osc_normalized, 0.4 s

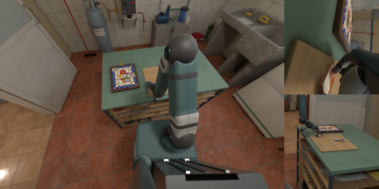R 514 65 16, 57 -42 -71, 59 81 0, 33, tips 14 14 113, 16 79 113, 6 45 63. Base. Camera 7 172 723, 50 -1 -87, -2 -100 0

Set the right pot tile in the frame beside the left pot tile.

[-0.007, -0.004, 0.081, 0.119, 0.027, -0.103, 0.27, 0.007, -0.006, 0.000, 0.004, 0.014, -0.001, 0.000, 0.003, 0.037, 0.000, 0.000, 0.000]
